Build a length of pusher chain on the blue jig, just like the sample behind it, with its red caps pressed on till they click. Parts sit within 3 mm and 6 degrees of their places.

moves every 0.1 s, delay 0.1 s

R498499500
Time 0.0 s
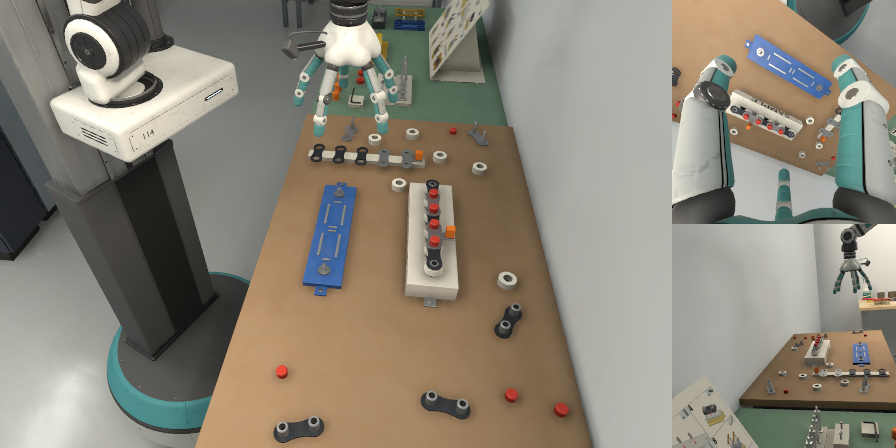C543 R502607440500600500554500584158t500410647i585472647m553573647r447573647l415472647e412503466

R498505500t500504500i496501500m498497500r502497500l504501500
R498514500t500507500i493502500m496494500r504494500l507502500
R499515499t500510500i491503500m494492500r506492500l509503500
R499507499t500510500i491503500m494492500r506492500l509503500
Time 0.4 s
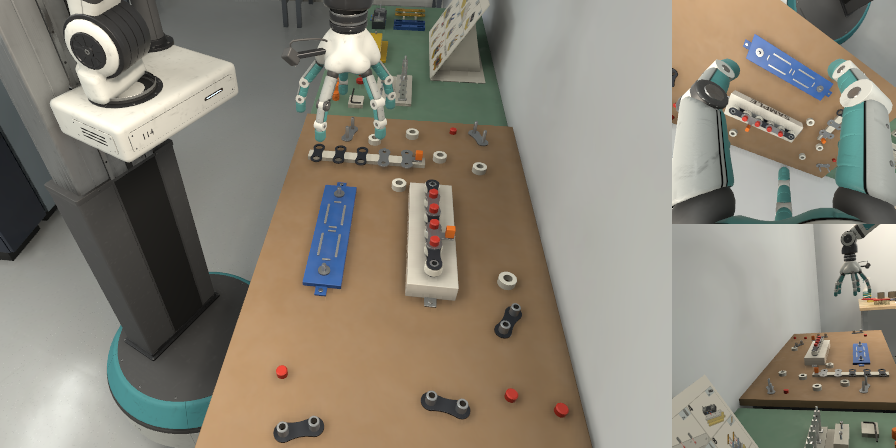C543 R501611441500600500554500584152t500416647i580474647m549568647r451568647l420474647e413503466

Rt500508500i490503500m494492500r506492500l510503500
Rt500506500i490503500m494492500r506492500l510503500
Rt500505500i490504500m494491500r506491500l510504500
Rt500506500i490504500m494491500r506491500l510504500
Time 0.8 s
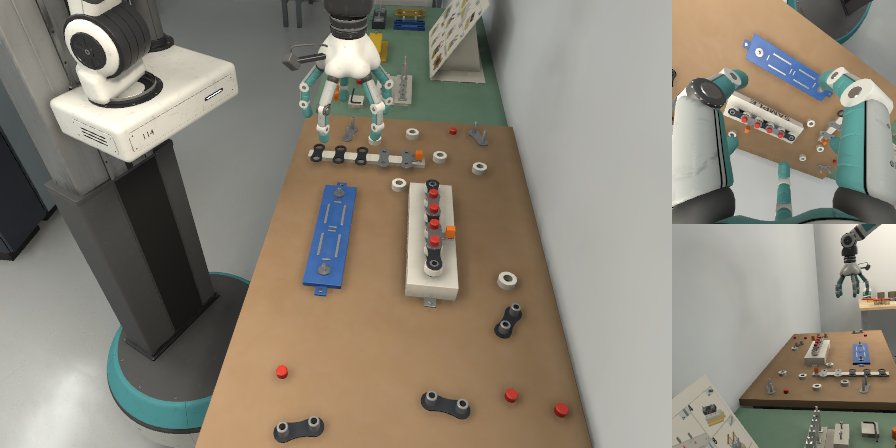C543 R501612440500600500554500584128t500427647i567478647m542558647r458558647l433478647e414504465

Rt500507500i490504500m494491500r506491500l510504500
R497498500t500508500i490503500m493491500r507491500l510503500
Rt500508500i489503500m493491500r507491500l511503500
Rt500508500i489503500m493491500r507491500l511503500
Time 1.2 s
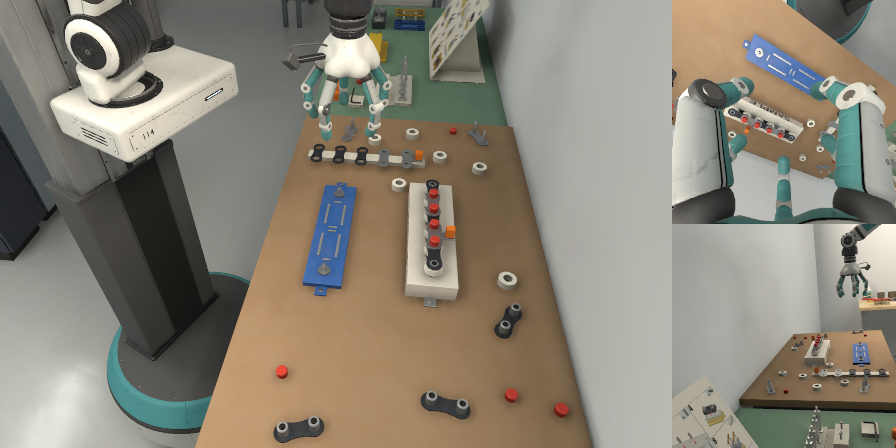C543 R501612440500600500554500584101t500437647i554483647m533545647r467545647l446483647e413503465

R499499499t500508500i489504500m493491500r507491500l511504500
Rt500508500i489504500m493491500r507491500l511504500
Rt500509500i489504500m493491500r507491500l511504500
Rt500510500i489503500m493490500r507490500l511503500 B501502500
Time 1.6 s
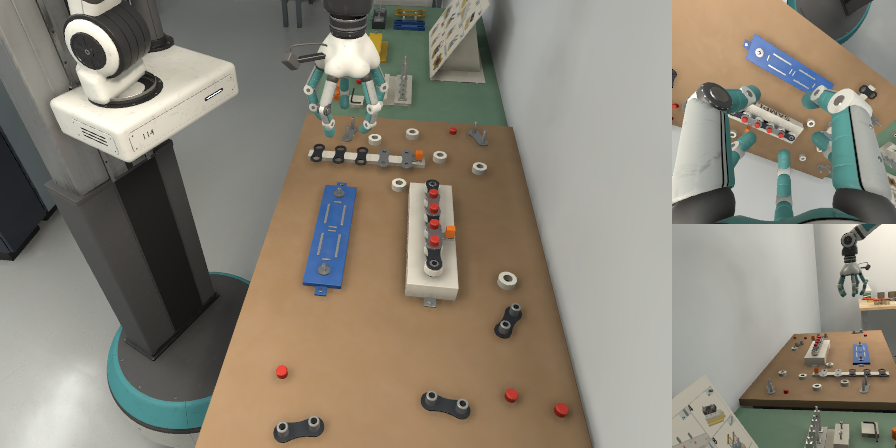C543 R501612440500600500554500584079t500446647i542487647m526536647r474536647l458487647e414504465

Rt500511500i489503500m493490500r507490500l511503500 B507510500
Rt500511499i489504499m493490499r507490499l511504499 B515523500
Rt500511499i488504499m493490499r507490499l512504499 B523535500
Rt500511500i488504500m493491500r507491500l511504500 B529543500
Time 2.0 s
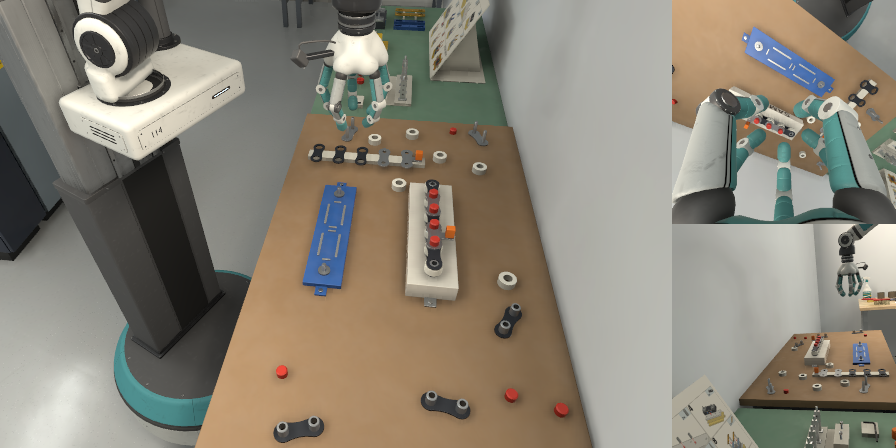C543 R510611444500600500554500584048t500461646i527491647m517523647r484523647l473491647e423504470

Rt500511500i495501500m497496500r503496500l505501500 B532546500
Rt500511500i495501500m497496500r503496500l505501500 B531545500
Rt500511500l503501500 B526539500
Rt500502499i495502498m497496498r503496498l505502498 B519529500
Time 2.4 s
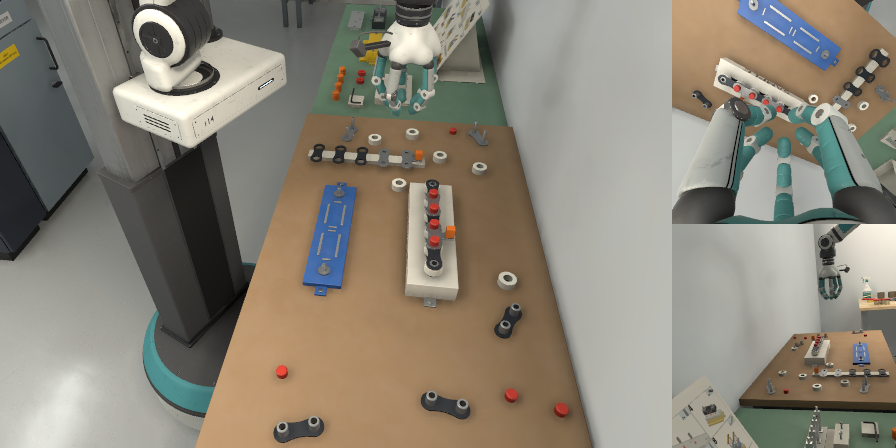C543 R531612453499600500554500584031t500473647i521493647m513518647r487518647l479493647e440504477

Rt500507496i487505493m492489493r508489493l514505493 B511516500
Rt500502500i500501500m500500501r500499500l501500500
Rt500502500i499500500m499499500r501499500l501500500
Rt500506498i492502496m495493496r505493496l507502496
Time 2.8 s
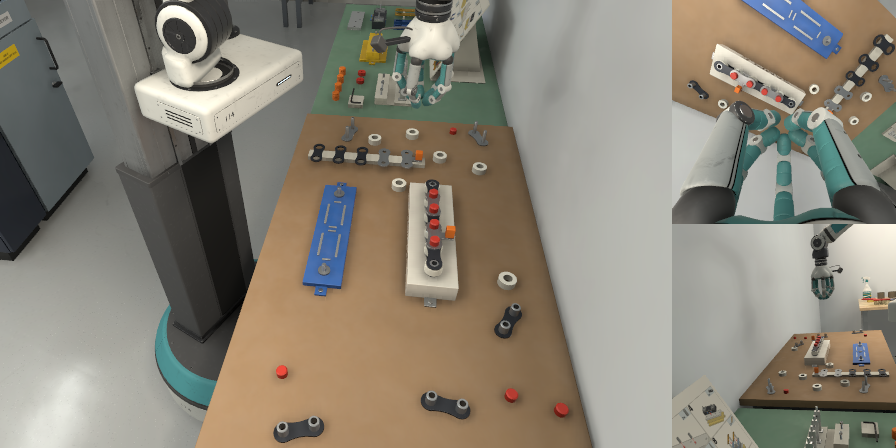C543 R536611455500600500554500584019t500479646i515495645m509513645r491513645l485495645e448503481

Rt500499501i504498502m502503501r497503502l496499502
Ri504499502m503504502r497504502l495499502
Rt500498502i508498503m505506503r496506503l492498503
Ri504499502
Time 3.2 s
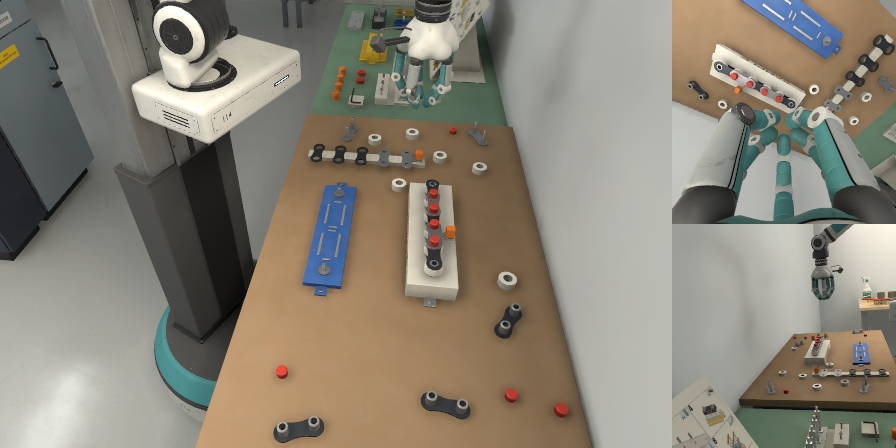C543 R537612456500600500554500584021t500479646i516495645m510514645r490514645l484495645e449504481

Rr499502501l498499501
hold
hold
R505506510500495500500
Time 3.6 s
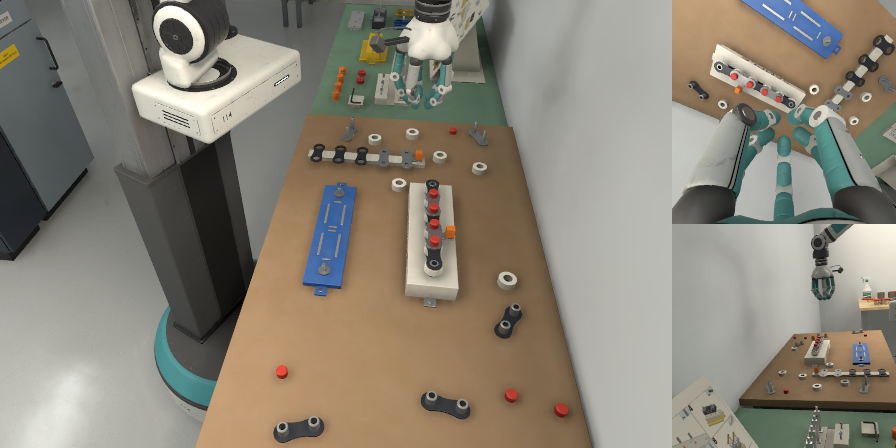C543 R537612456500600500554500584024t500480646i519494647m512516646r489516646l481494647e449504481

R513513521500490500500
R520519530500486500500
R523522535500483499500
R524524538500482499500
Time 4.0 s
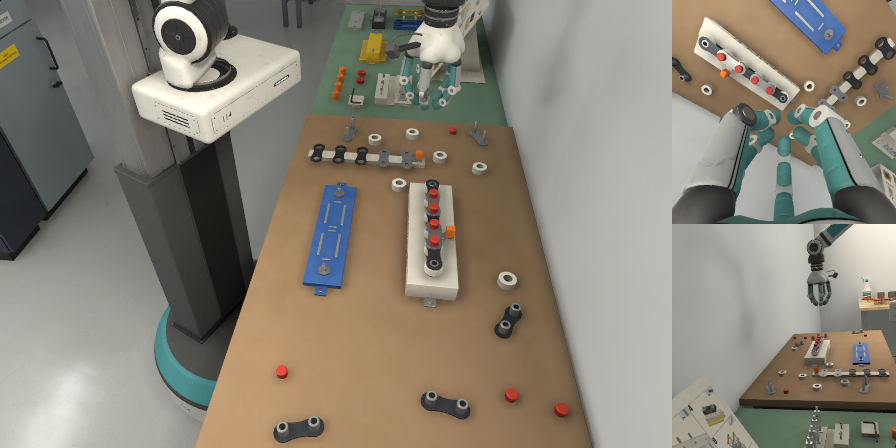C543 R544618466499600500539501592024t500480646i519494647m512516646r489516646l481494647e455505482

R524524539500482500500
R525524538501482500500
R525524538501481499500
R524524538501481499500
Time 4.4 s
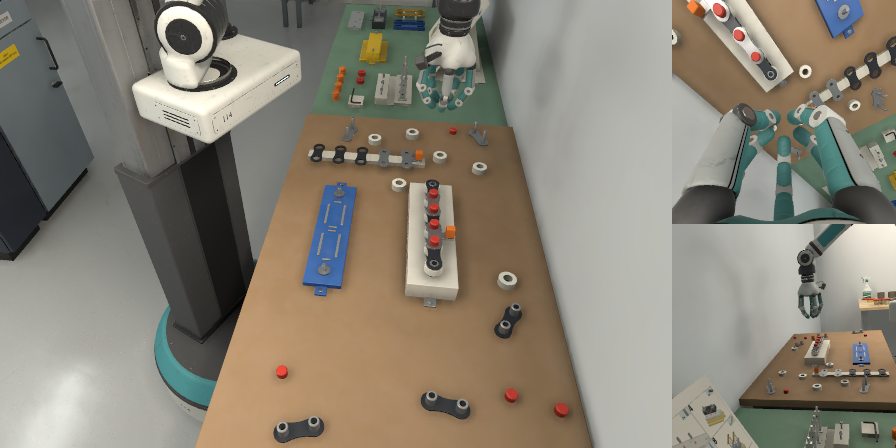C543 R555629483499600500512501599024t500480646i519494647m512516646r489516646l481494647e468511485

R524524538500482499500
R525524538500482499500
R525524538501482499500
R525524538501482499500
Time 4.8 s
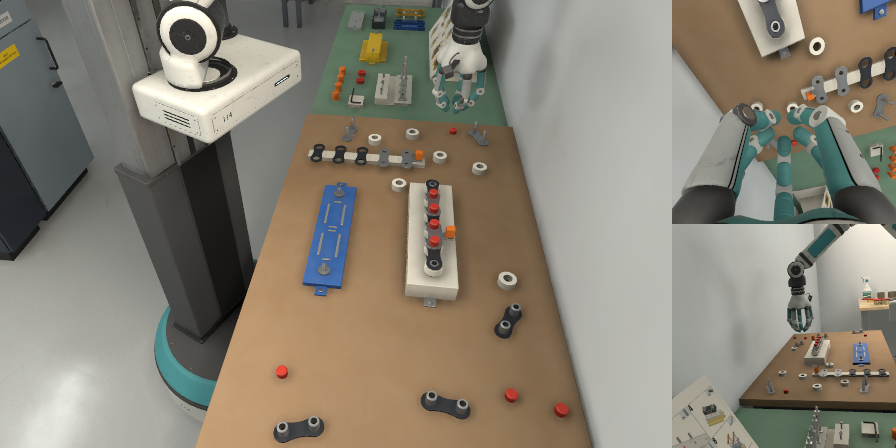C543 R568642502499600499481500598024t500480646i519494647m512516646r489516646l481494647e484522493

R524524538501482499500
R524524539500482499500
R525524538500482499500
R525524538501482500500
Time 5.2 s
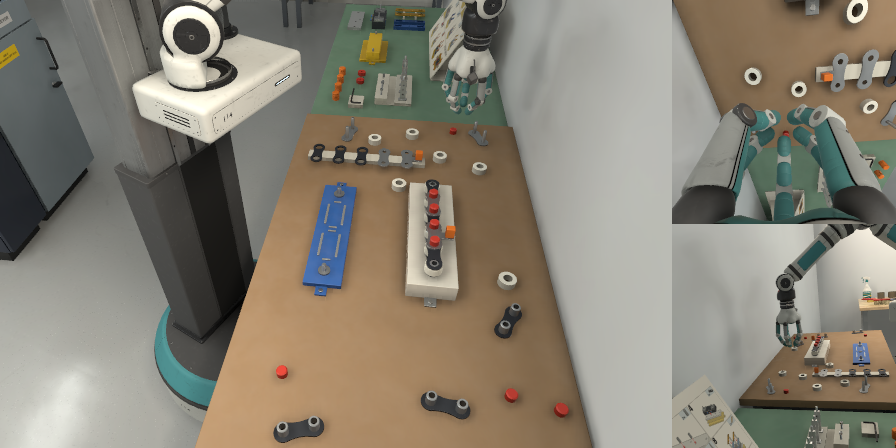C543 R579653520500600499455501589024t500480646i519494647m512516646r489516646l481494647e495535502

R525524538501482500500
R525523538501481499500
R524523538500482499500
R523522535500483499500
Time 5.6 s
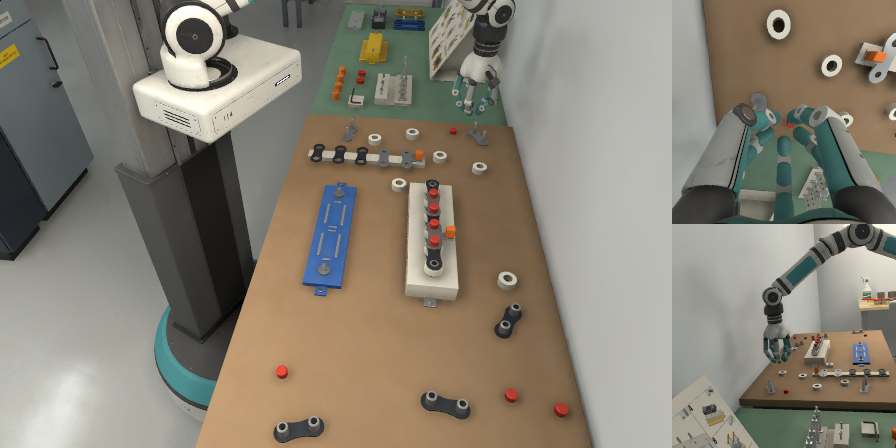C543 R589662534499600500434500575024t500480646i519494647m512516646r489516646l481494647e502548508

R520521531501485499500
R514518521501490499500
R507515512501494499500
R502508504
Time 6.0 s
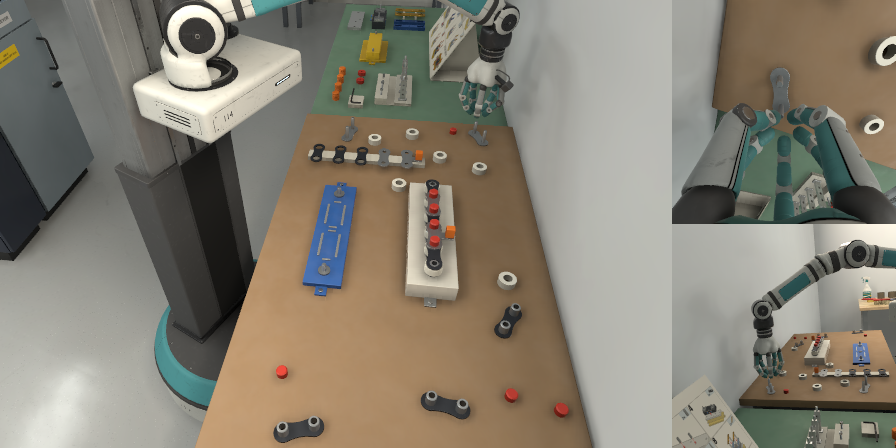C543 R597673547499600500420499561024t500480646i519494647m512516646r489516646l481494647e508570516

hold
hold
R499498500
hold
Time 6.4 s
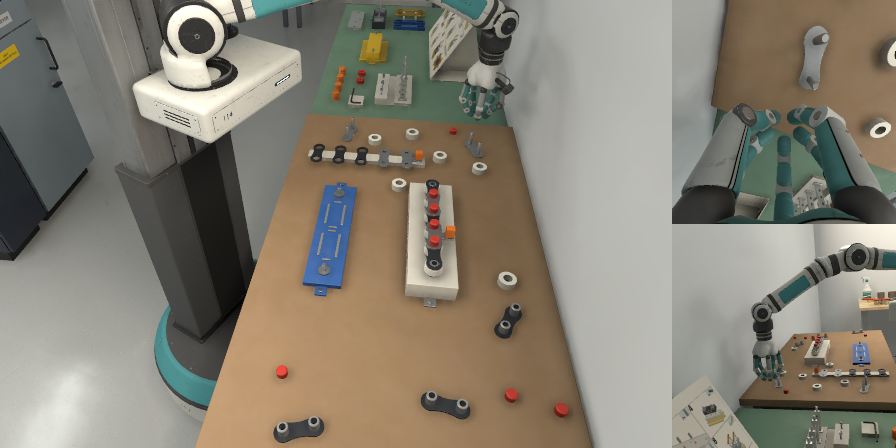C543 R597673547500600500420500560024t500480646i519494647m512516646r489516646l481494647e508571516

hold
R494501489499501500500
R488504477499503500500
R485506470500504500500
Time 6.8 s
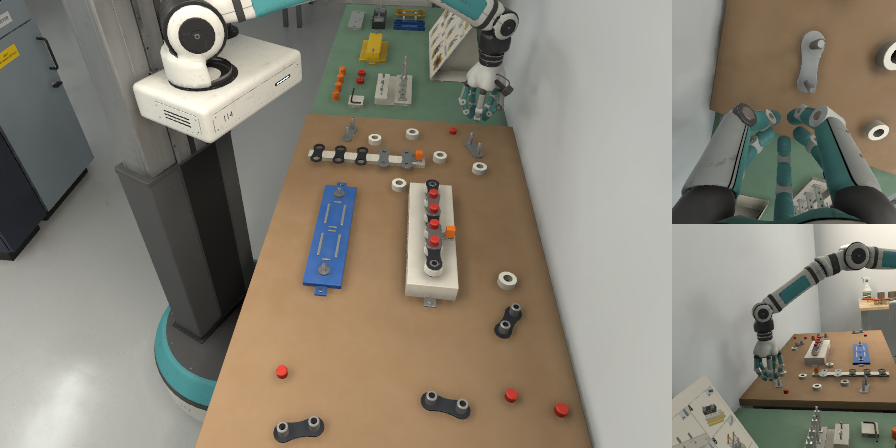C543 R595675543500600499421500562024t500480646i519494647m512516646r489516646l481494647e508567514

R485509469500504500500
R489516478
R493522488500501500500
R496522496
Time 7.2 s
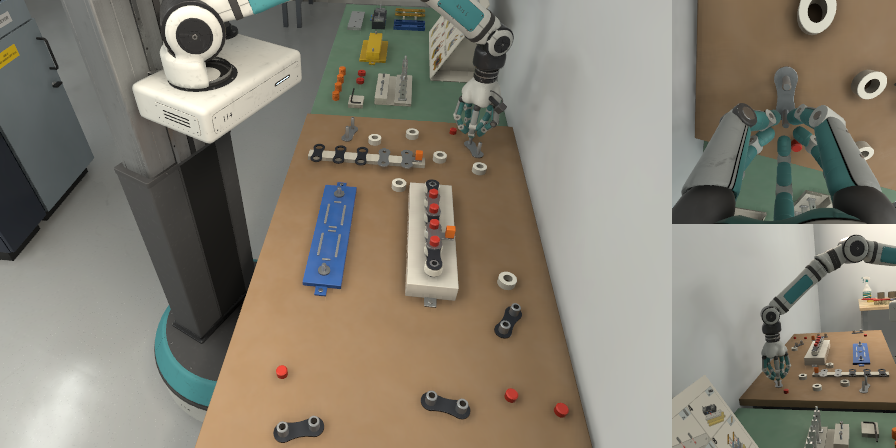C543 R591680533499600500424500565024t500480646i519494647m512516646r489516646l481494647e508563510

R498517498
R499508499
hold
hold
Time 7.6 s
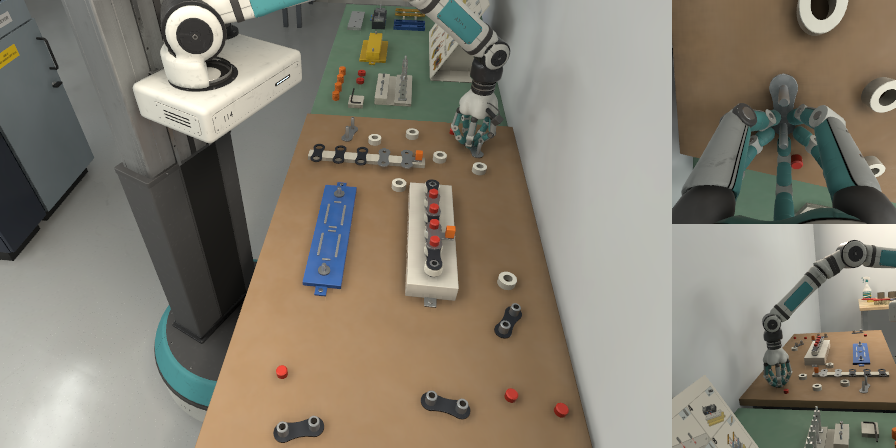C543 R591687532499600500424500565024t500480646i519494647m512516646r489516646l481494647e509567510

R498499500t500501500i498501499m499500500r501499500l502501500
Rt500505500i495502499m497497500r503496500l505502500
Ri495502500
Rt500505500i496501500m498496500r503496500l505502500
Rt500505500i495501500m497496500r503496500l505502500
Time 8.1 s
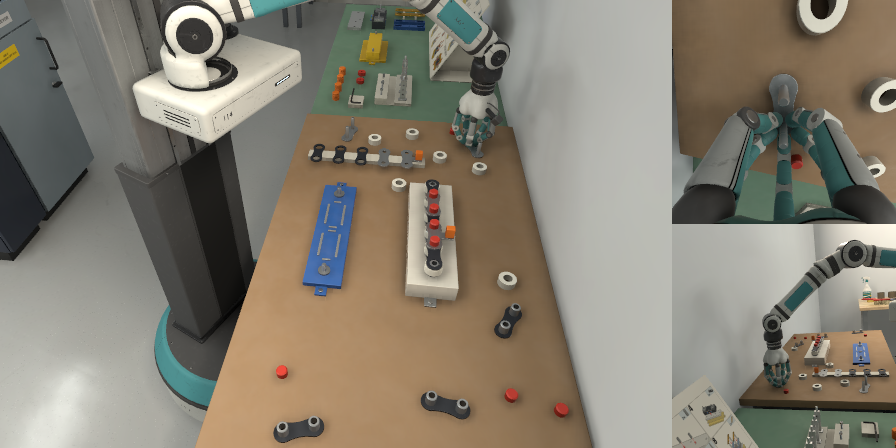C543 R591687533499600500424500565016t500484646i515495647m510514646r491513647l485495647e509567510

Rt500504500i495502500m497496500r503496500l505502500
Rt500505500i495502500m497496500r503495500l506502500
Rt500505500i494502500m497496500r500499500l502500500
Rt500502500i493502501m497495500r500500499l501500499
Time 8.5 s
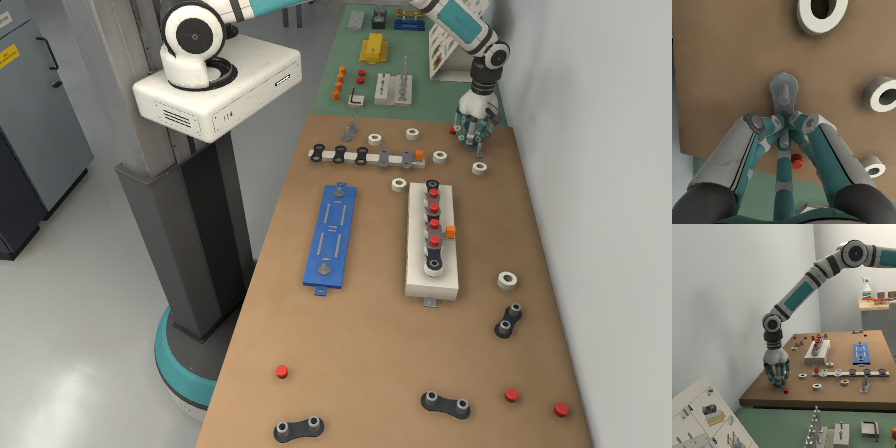C543 R591686533500600500424500565008t500489647i511497648m507510648r493510648l489497648e509567510

Rt500503498i494502496m497495497r504494496l507502496
Rt500508494i489504491m493490491r509487491l515505491
Rt500513491i483505486m489486487r513482486l521507486
Rt500509495i487504491m492490492r509487491l516506491
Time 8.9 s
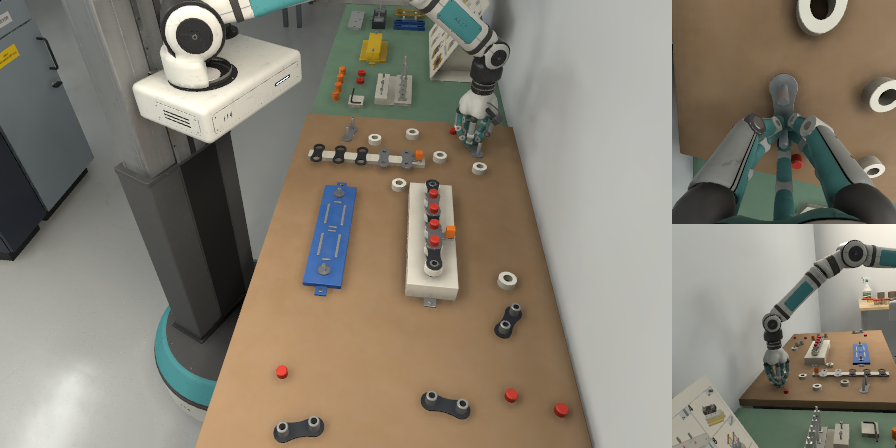C543 R591687533499600500424500565005t500490646i509497647m507508646r494509647l490497647e509567510

Rr508487492
Rl514506492
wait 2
R494489496500501499500m490491492r508486491l515506490
R488480491
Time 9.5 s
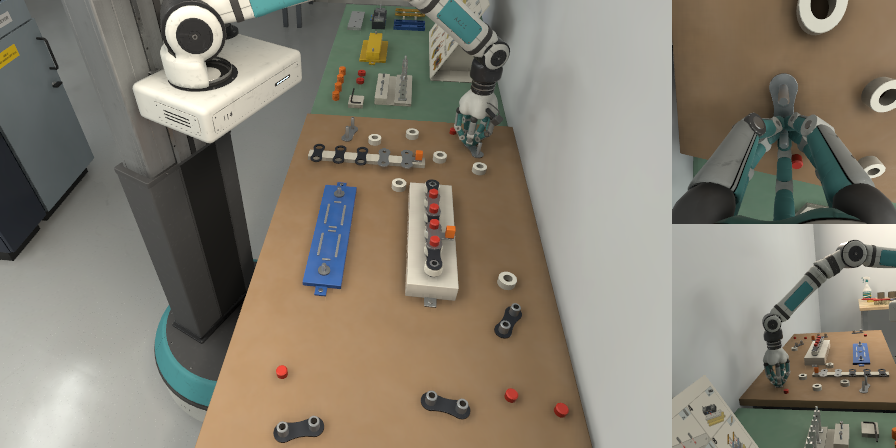C543 R591687533500600500424500565005t500490646i509497647m507508646r494509647l490497647e509567510

R479476481500502500500t500510494i485505490m490490491r509485490l516506489
R469480472500504500500t500511493i484505489m489488490r510484489l518507488
R464482467500504500500t500513492i482506487m488487488r511482487l520508486
R462484466500504500500m488487489l519508487
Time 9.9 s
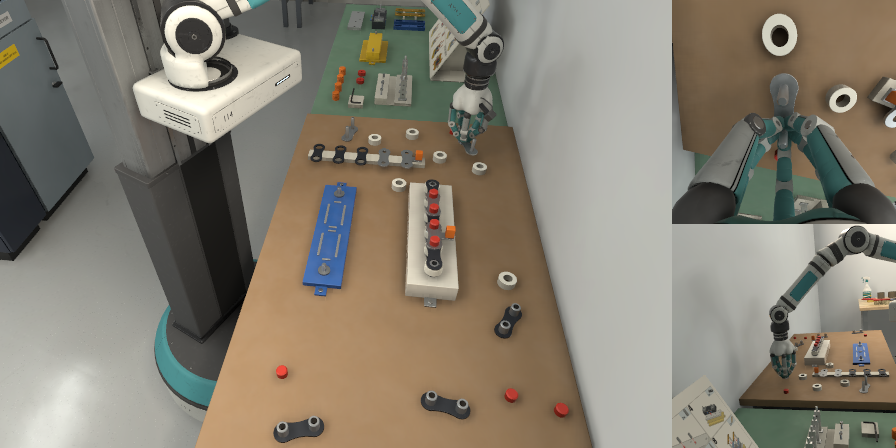C543 R583679525500600500426500568005t500490646i509497647m506508646r494509647l490497647e504552506

R462485466500504500500t500512493i482506488
R462485466499504501500
R462485466499504501500
R462486466500504501500
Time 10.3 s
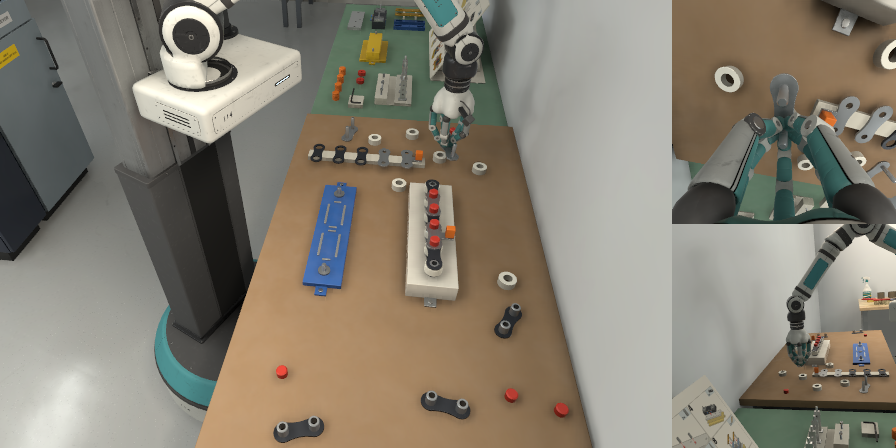C543 R565672508501600500431501573004t500491646i509497647m506508646r494509647l490497647e494533497

R462486466500504500500
R462486466499504500500
R462490466499504501500
R461495465500504501500
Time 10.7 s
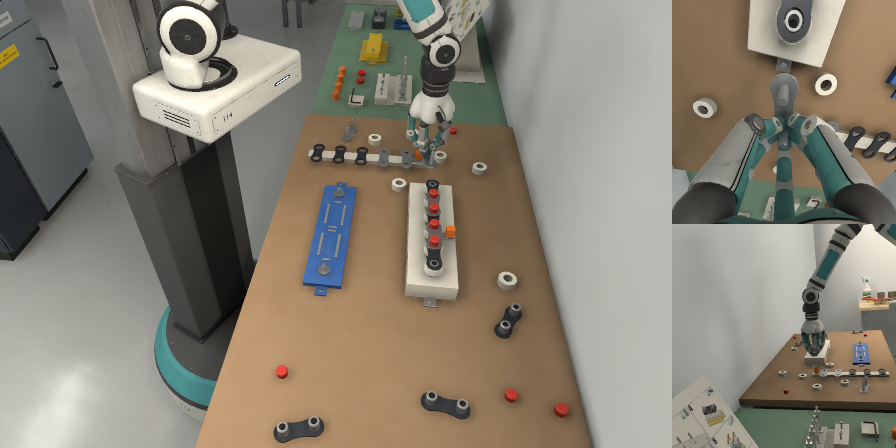C543 R551667495501600500435501576004t500491646i509497647m506508646r494509647l490497647e486524491

R461501465500504500500
R461505465500504500500
R461507465499504501500m487488489r510482488
R461508465499504501500
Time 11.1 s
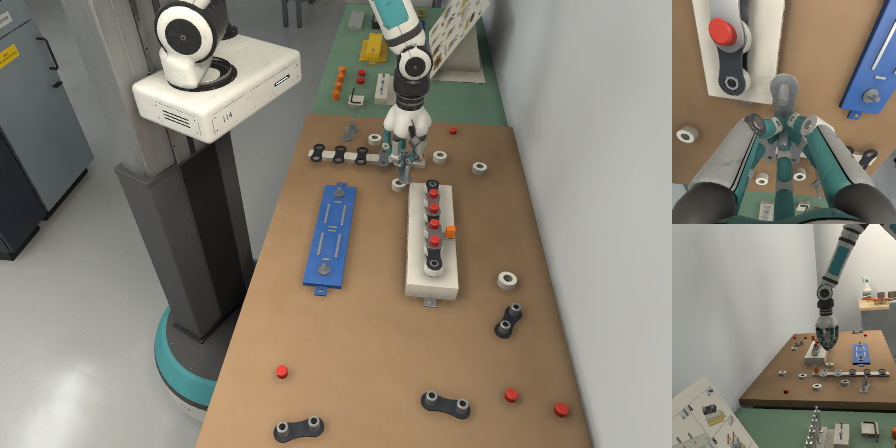C543 R534667479501600500440500580004t500491646i509497647m506508646r494509647l490497647e479518483

R462508466500504500500
R462508466500504500500
R461508465499504500500
R461508465499504500500
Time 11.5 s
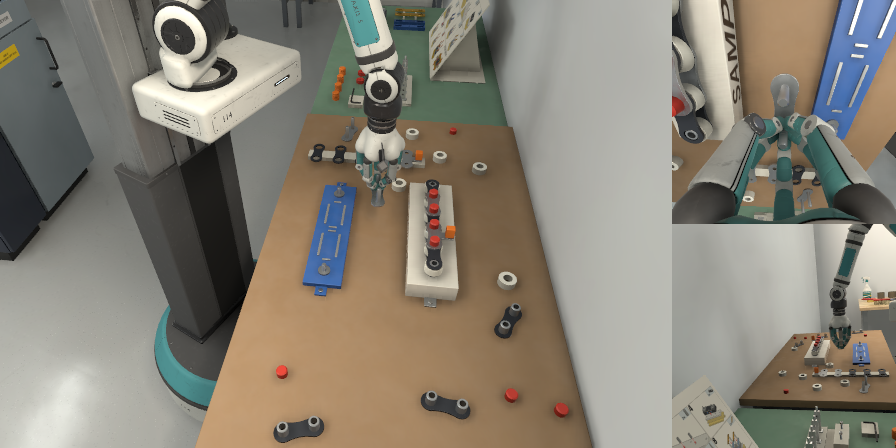C543 R516672462500600500446500584004t500491646i509497647m506508646r494509647l490497647e474516472

R461508465499504500500
R462508466499504500500
R465507468499504500500
R469508472500503501500
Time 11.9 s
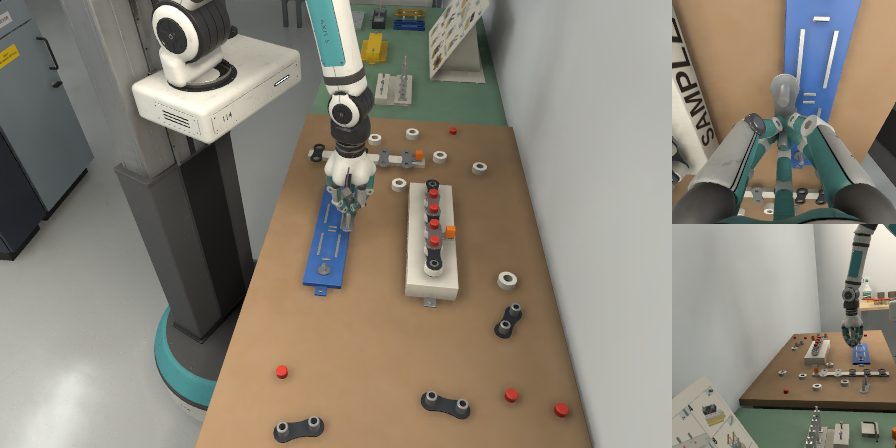C543 R500676447501600500451500587004t500491646i509497647m506508646r494509647l490497647e470517461

R478510480500502501500i483505488r510482487l519509486
R488511489
R495507496
R498502499499500500500
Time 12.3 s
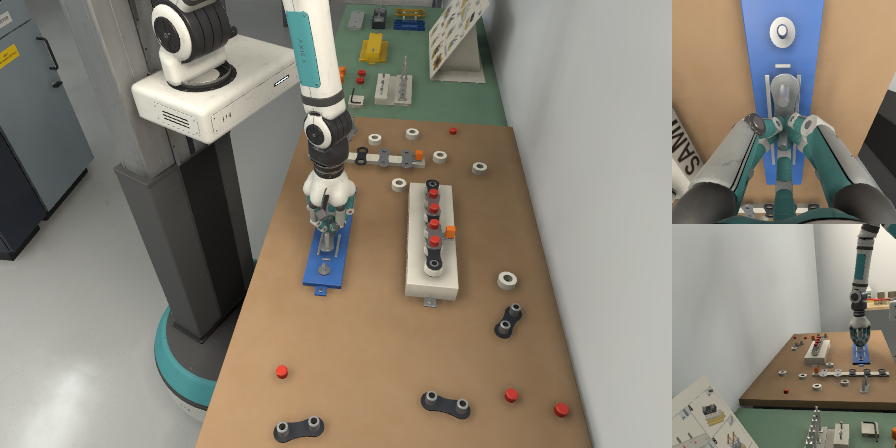C543 R492680439500600501453500588004t500491646i509497646m506508646r494509647l490497647e471520455

R499499500
hold
hold
R501501500500499500500
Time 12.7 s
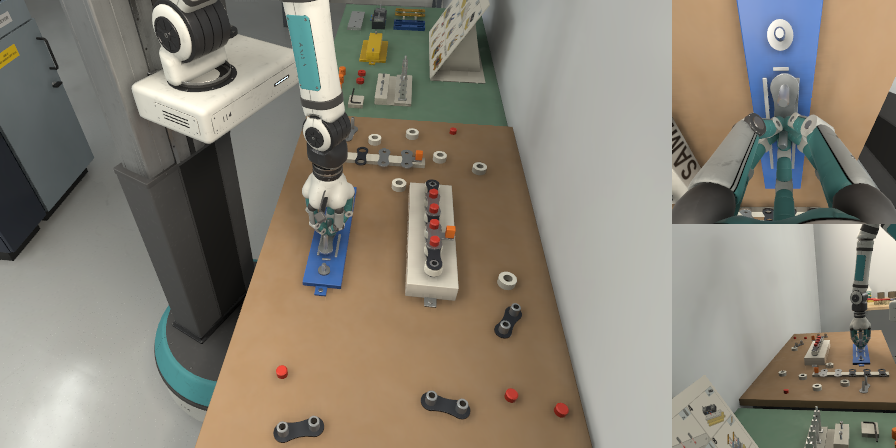C543 R492681439500600500453500588004t500491646i509497646m506508646r494509647l490497647e471520455

R502503500
R501504500500499500500
R499504500
R498504500t499512493i484505489m488488490r510481487l519510487
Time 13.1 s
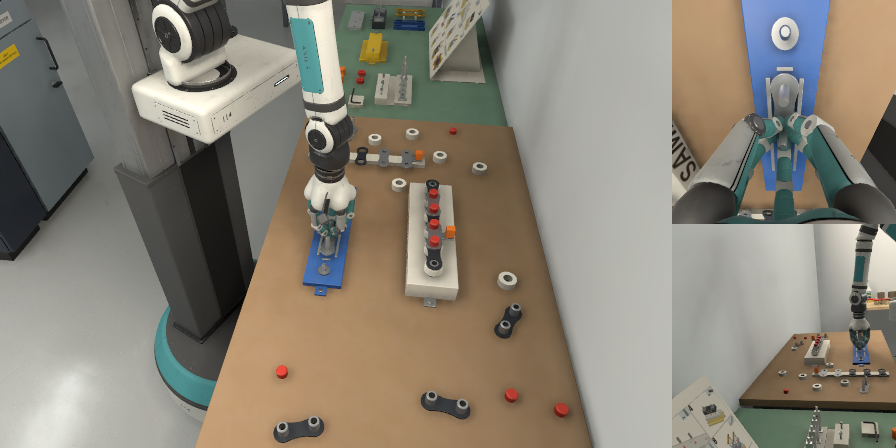C543 R493682439500600500452500588004t500491646i509497646m506508646r494509647l490497647e473521454

R499502500
hold
hold
hold
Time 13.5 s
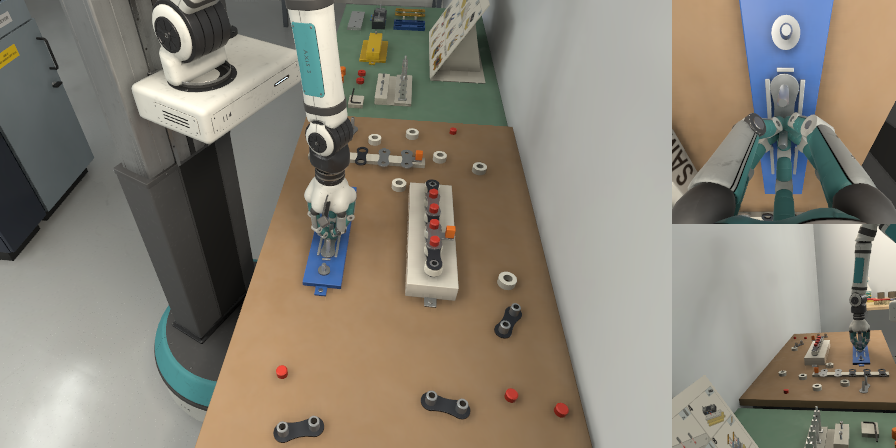C543 R493683439500600500452500588005t500491646i509497646m506508646r494509647l490497647e473522454

R498499500
R498499499500501500500
hold
R499500500
hold
R499499500500499500500
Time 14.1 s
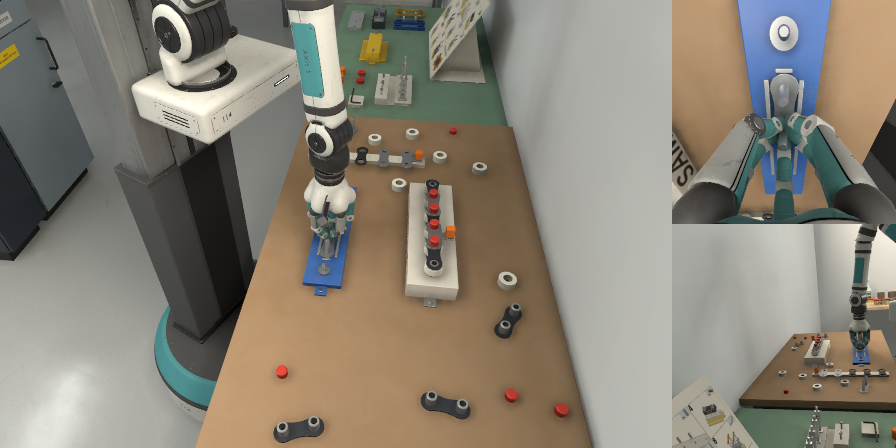C543 R493684439500600500453500588005t500491646i509497647m506508646r494509647l490497647e473522453

hold
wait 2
Rt499512493i485505490m487489490l520509486
hold
hold
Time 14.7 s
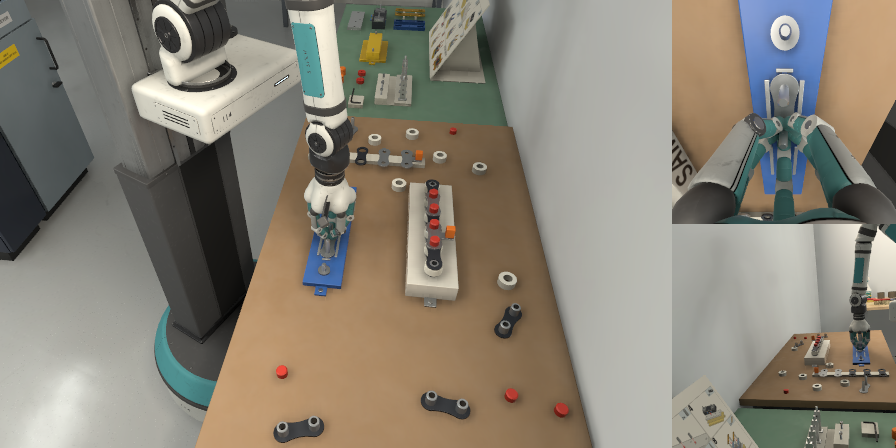C543 R493683439500600500452500588005t500491646i509497647m506509646r494509647l490497647e473522453

hold
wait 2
R499496500
R499493500500500499500
R499492500
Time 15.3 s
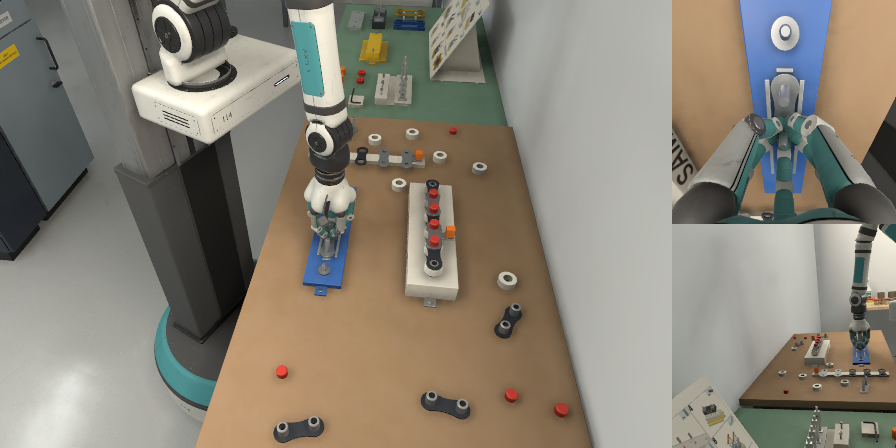C543 R493682439500600500452500588005t500491646i509497647m506509646r494509647l490497647e472521454

R499493500
R499495500
Rt499511493i485504490m487489489r510481486l520510486
Rt499511493
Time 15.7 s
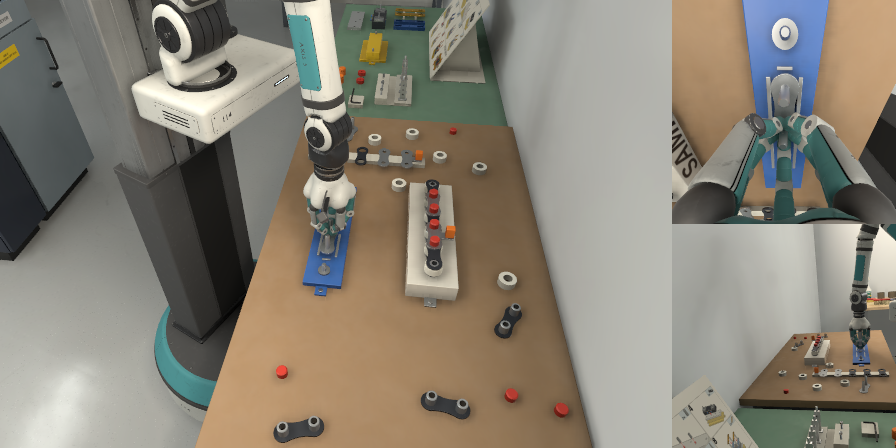C543 R493680439500600500452500588005t500491646i509497647m506509646r494509647l490497647e471520455

Rt499511493
Rt499512493
R499501500t499512493
R499504500t499512493i486504491m487489490
R500505500500500501500t499512493
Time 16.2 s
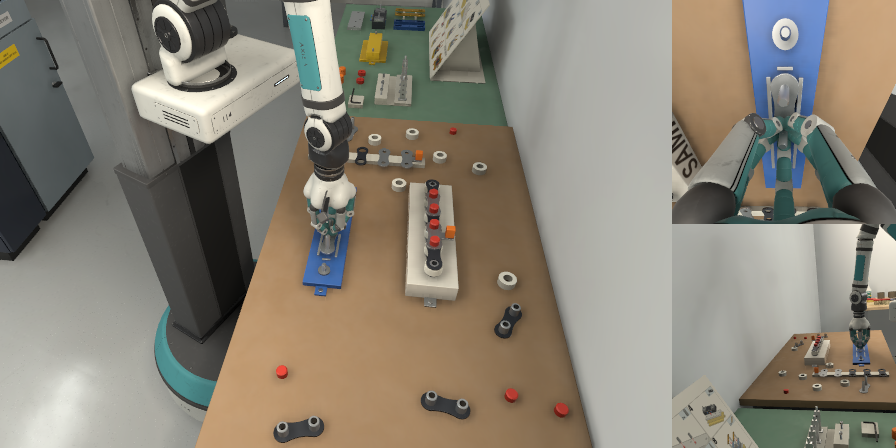C543 R493681439500600500452500588005t500491646i509497647m506508646r494509647l490497647e471520455

R499504500t499512493
R498503500t499512493
R498502500t499511493
Rt499511493
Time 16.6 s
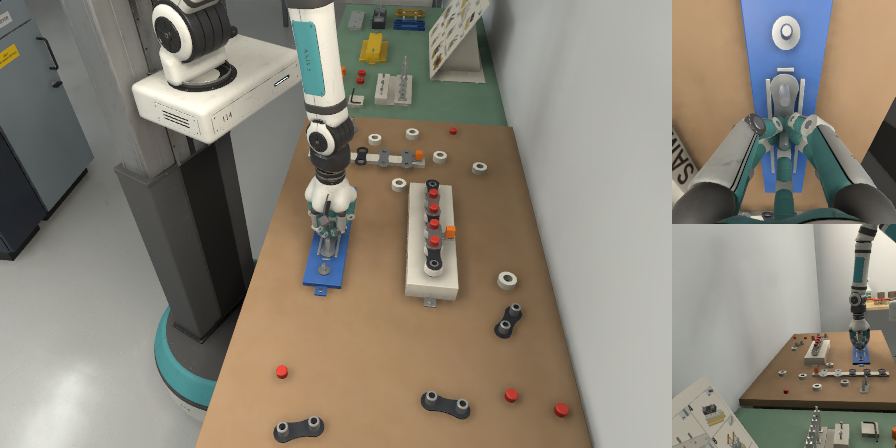C543 R493683439500600500452500588005t500491646i509497647m506509646r494509647l490497647e473521454

Rt499511493
Rt499511493l519510486
Rt499511493
Rt499511493
R498500500t499511493m487488489r511481486
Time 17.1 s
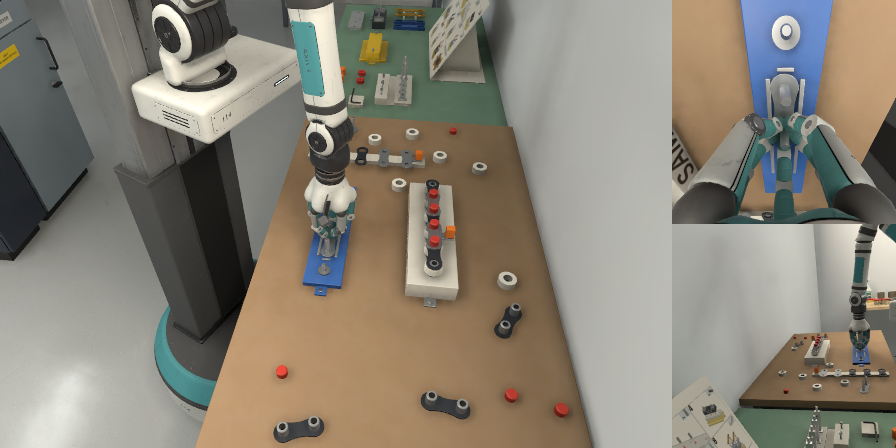C543 R493683439500600500452500588005t500491646i509497647m506509647r494509647l490497647e473522454

R497500500t499511493
R497500500500500500500t499511493
R498501500t499511493
Rt499511493
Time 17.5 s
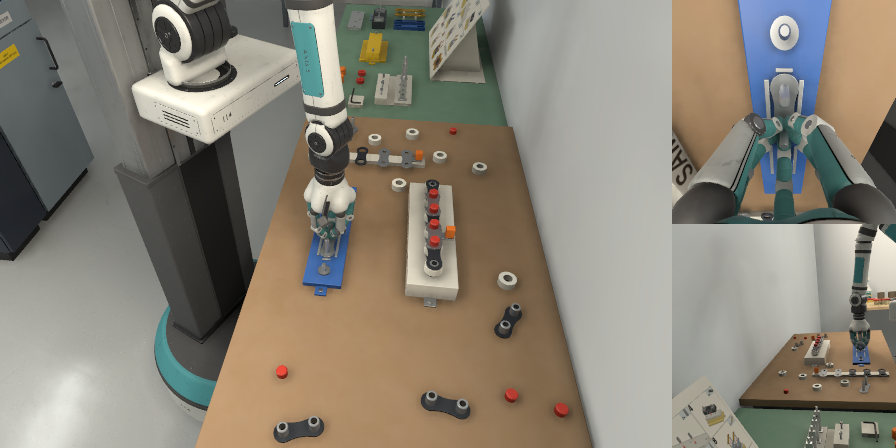C543 R493683439500600500452500588005t500491646i509497647m506509646r494509647l490497647e473522453

R499499500t498511493
Rt498511493
R499499500t498511493
Rt498511493
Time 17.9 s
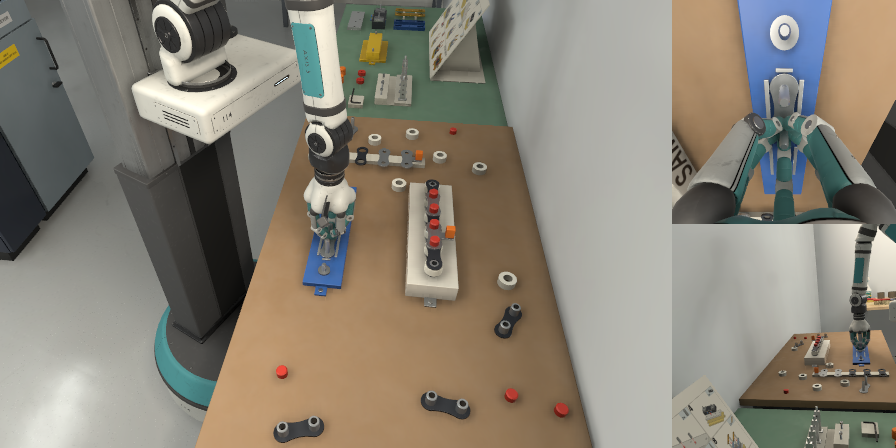C543 R493684439500600500452500588005t500491646i509497647m506509646r494509647l490497647e473522453

Rt498511493
Rt499508495i489503493m490491492r508485490l515508490
Rt500503499i496501498m496497498r503495497l505503497
Rt500499500i501500500m500501500r500501500l499500500
Rm500501500
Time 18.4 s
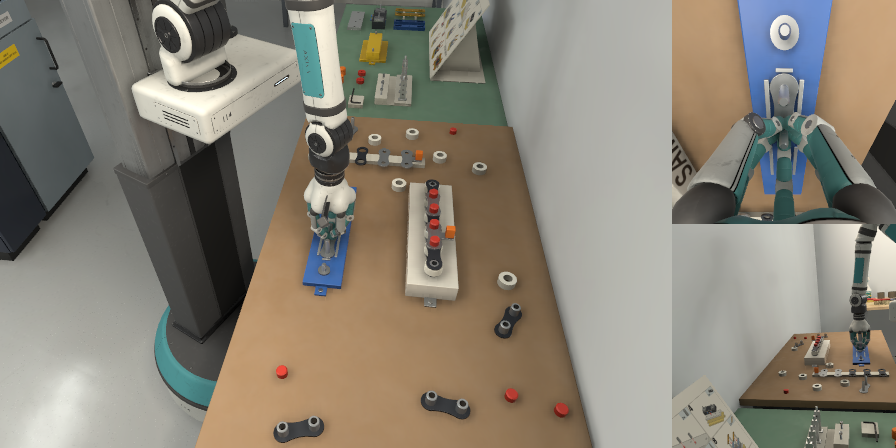C543 R493684439500600500452500588005t500490646i510497647m506509647r494509647l490497647e473522453

Rt500499499m500501499r500500499
Ri501500499m500501499r499500499l500500499
Rt500497499i503499499m501502499r498502499l498499499
Rt500494500i507497499m503505500r496505499l493498499
Ri506498500m503504500l494498499
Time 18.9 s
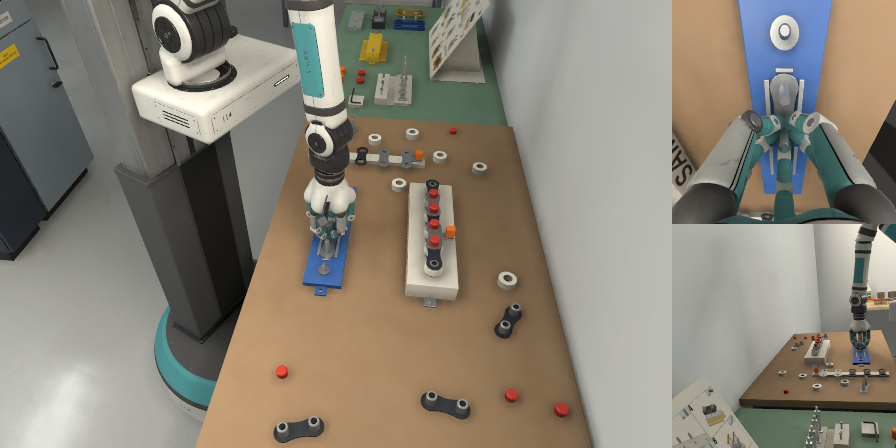C543 R493684439500600500452500588011t500488646i512496646m508511646r492512647l488496647e473522453

Rt500497501r498502500l496499500
R499497500t500499501i501500501
R499486500
R499475501t500498500i502499500m501501500r499501500l499499500
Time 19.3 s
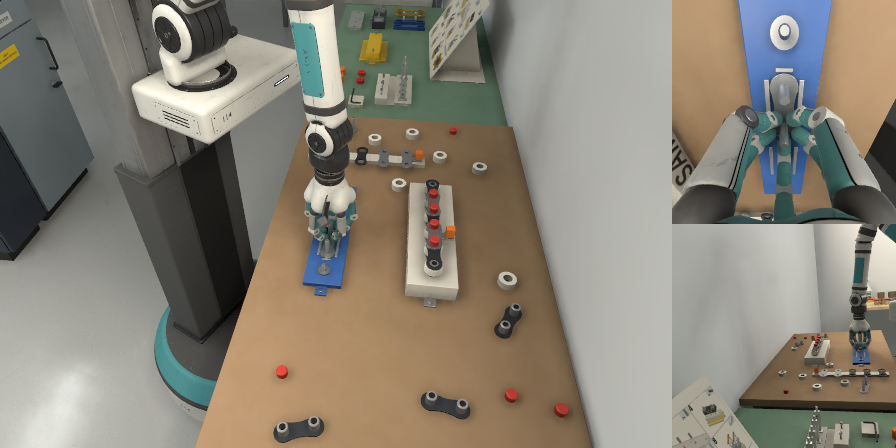C543 R493683439500600500452500588020t500482647i517495647m510515646r489515646l482495646e471520455

R499471503
R500473508t500498500
R502483522500501500500
R505493536500502500500
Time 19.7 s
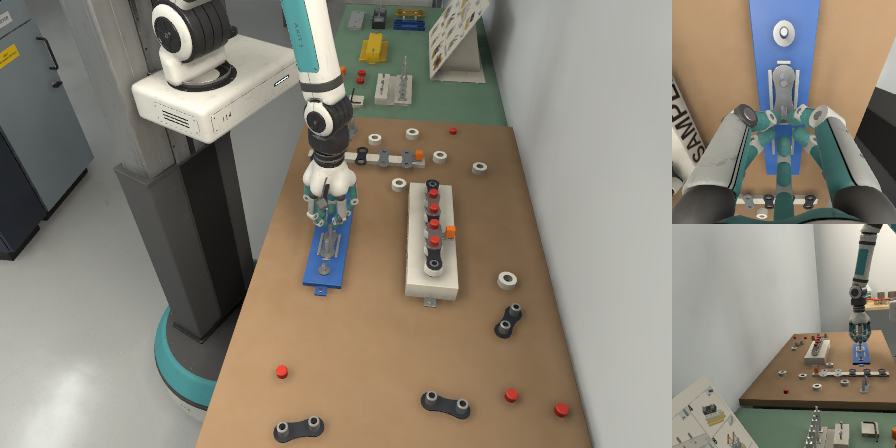C543 R493671442500600500452500588023t500480647i519494646m511516646r488516646l482494646e464512463

R507499545500503500500
R509500549500503500500
R510500551501503499500
R511501551501503499500
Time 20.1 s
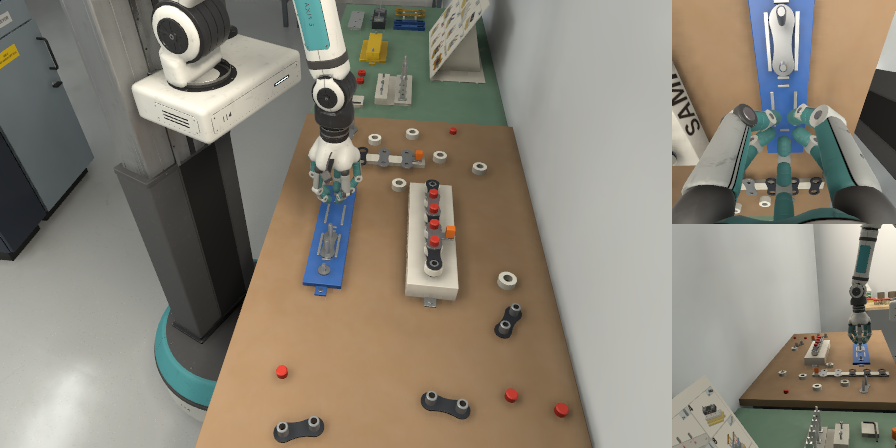C543 R496671459500600499455501590023t500480647i519494646m511516646r488516646l481494646e466511472

R510501551501503500500
R507501551501503500500
R503501551501503500500
R501501552501503500500
